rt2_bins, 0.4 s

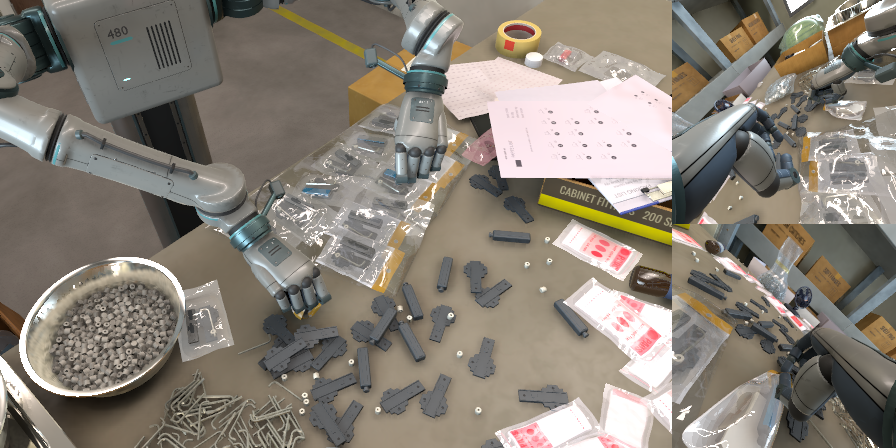R 646 52 806, 29 10 -95, 91 28 31, 0, tips 16 40 104, 21 50 102, 7 32 70, -8 29 64, -17 31 56. L 577 252 921, 3 -18 -98, -83 55 -13, 6, tips 17 -30 104, 18 -67 105, 6 -36 87, -9 -31 78, -19 -32 70. Camera 1129 -127 1562, -60 29 -74, 48 88 -5

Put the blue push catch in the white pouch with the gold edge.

0 128 128 128 128 128 128 230 127 114 130 125 145 132 127 130 139 129 129 135 128 129 134 128 128 128 128 128 128 238 128 128 128 128 128 128 128 128 128 128 128 128 128 128 128
